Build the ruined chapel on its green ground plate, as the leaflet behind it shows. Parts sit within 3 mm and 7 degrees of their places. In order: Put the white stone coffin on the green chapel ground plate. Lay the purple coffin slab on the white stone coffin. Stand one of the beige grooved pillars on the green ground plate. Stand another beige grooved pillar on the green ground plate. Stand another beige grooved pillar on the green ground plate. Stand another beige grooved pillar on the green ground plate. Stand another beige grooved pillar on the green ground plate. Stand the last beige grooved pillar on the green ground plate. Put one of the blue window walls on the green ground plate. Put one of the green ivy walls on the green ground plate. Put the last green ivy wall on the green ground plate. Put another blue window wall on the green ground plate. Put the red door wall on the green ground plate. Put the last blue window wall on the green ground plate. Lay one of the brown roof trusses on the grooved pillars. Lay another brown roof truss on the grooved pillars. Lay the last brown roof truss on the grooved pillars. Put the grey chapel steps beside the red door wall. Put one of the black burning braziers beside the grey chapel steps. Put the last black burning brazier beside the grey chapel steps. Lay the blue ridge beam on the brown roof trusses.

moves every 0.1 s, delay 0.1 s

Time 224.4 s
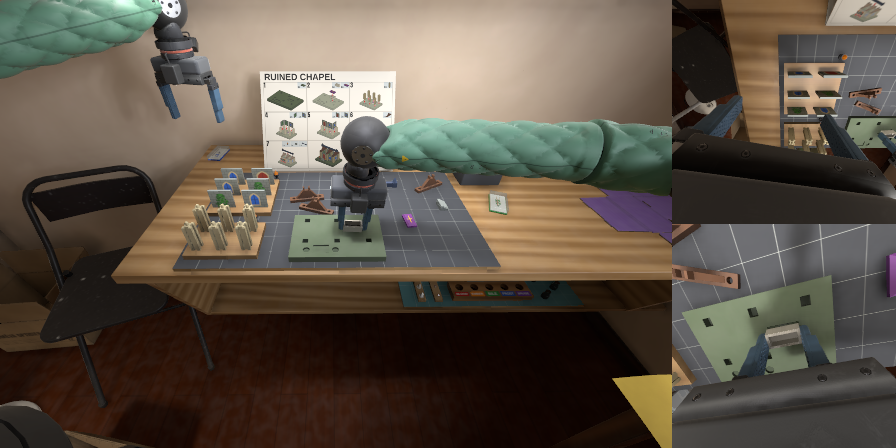C541 R510609373494599511600506501043e634548331 L417563421500600500597500478110e336527324

R501501498500500499500
R502501497498500499500
R501501498493500497500
R500503499489500495500
R499502500492500495500
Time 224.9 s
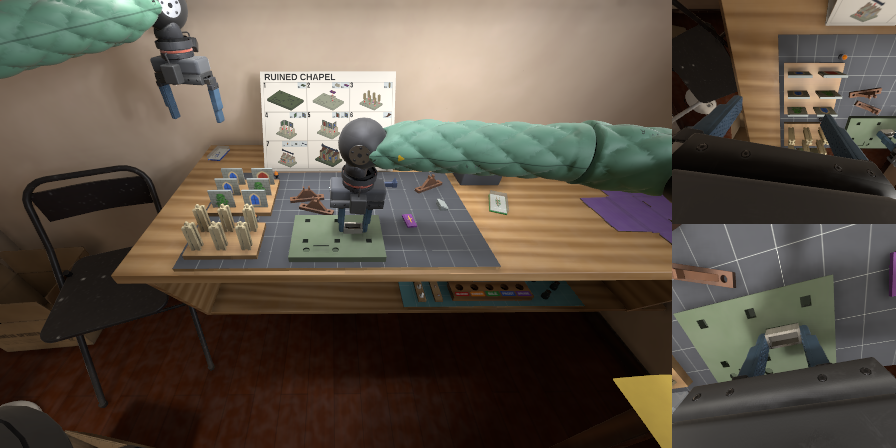C541 R510610373497600504600503501043e633549332 L417563421500600500597500478110e336527324

hold
hold
hold
R501500499500500500511
hold
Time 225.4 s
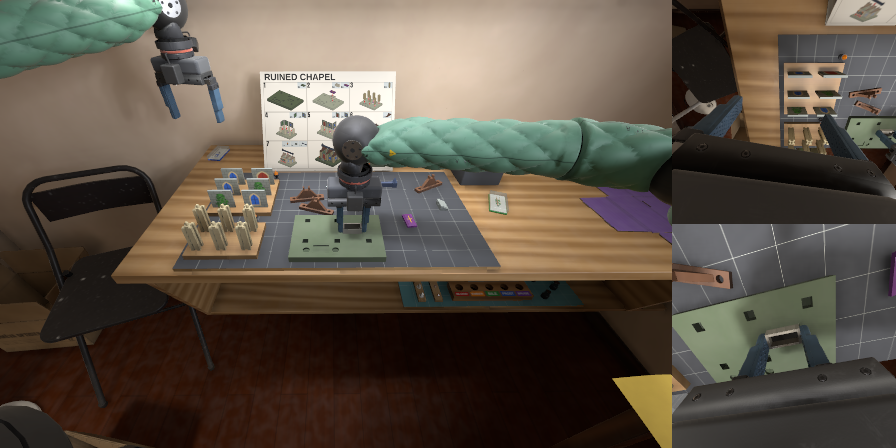C541 R510611373500600500600500501043e629548334 L417563421500600500597500478110e336527324

hold
hold
hold
hold
R500492498
R501482498
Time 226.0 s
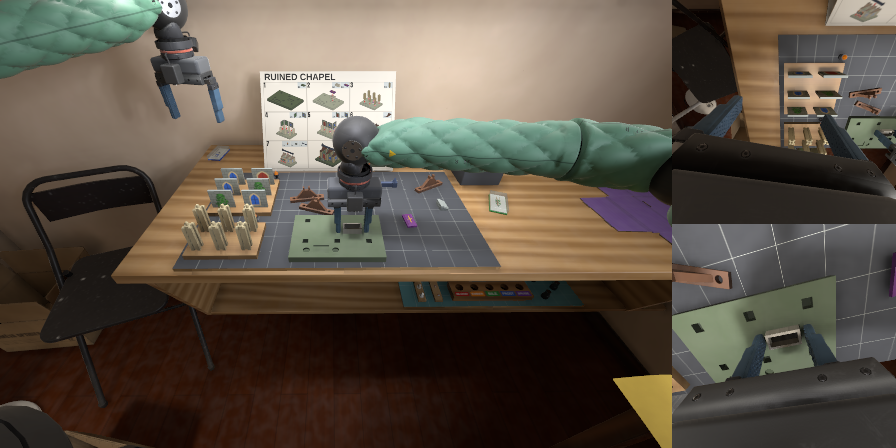C541 R510611373500600499600500501054e629549334 L417563421500600500597500478110e336527324

R510478502
R527483507500498500500
R541490511500496500486
R547495513501495500500
R548498514501495500500e528503480
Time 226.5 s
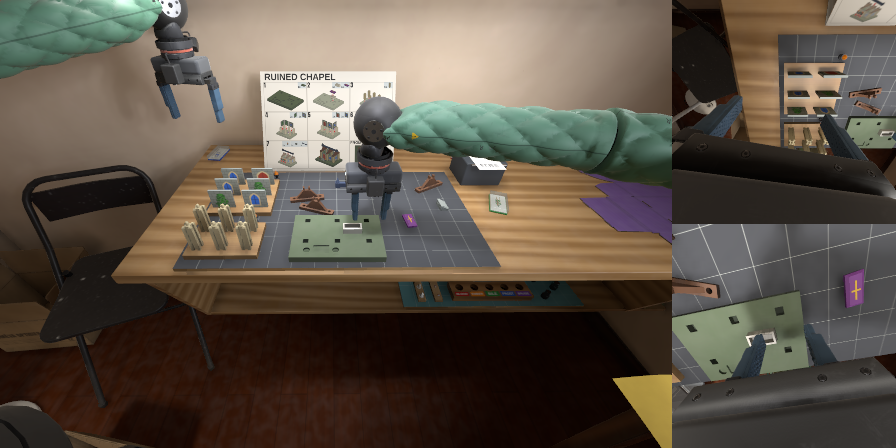C541 R522603376500600499600500504054e637545329 L417563421500600500597500478110e336527324

R549500514500496500500e526503480
R545501513500496500500
R540502511500496500500
R528505507
R515509503
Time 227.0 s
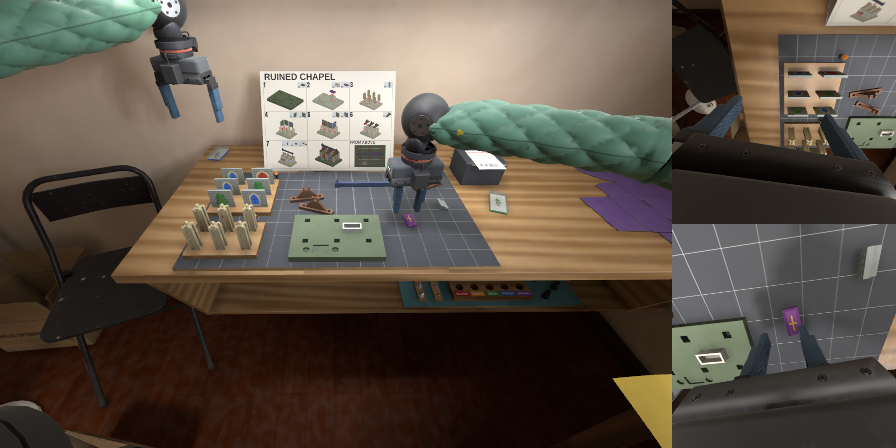C541 R544604383500600500599500512040e651546318 L416563421500600500597500478110e336527324

R504509500
hold
hold
hold
hold
hold
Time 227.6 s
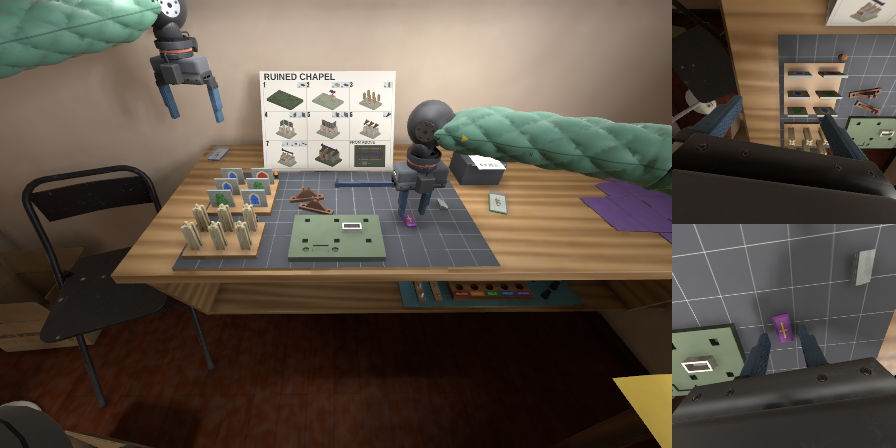C541 R546607384500600500599500512040e653548316 L416563421500600500597500478110e336527324

R500507499501499500500
R500515499
R500516498500499500500
R501510499
R501504499
